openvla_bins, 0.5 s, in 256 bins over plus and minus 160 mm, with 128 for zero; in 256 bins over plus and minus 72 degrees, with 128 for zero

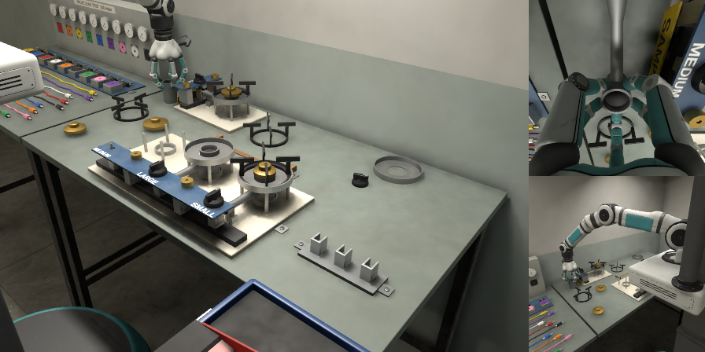R -325 -317 1574, 0 86 51, -8 51 -86, 43, tips 0 -30 147, 28 -9 147, 17 23 147, -18 24 146, -28 -10 147. Base. Camera 589, 0 -86 -51

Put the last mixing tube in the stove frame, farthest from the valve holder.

128 117 121 128 128 128 43 128 134 125 120 130 123 123 121 123 133 120 123 136 131 122 128 128 128
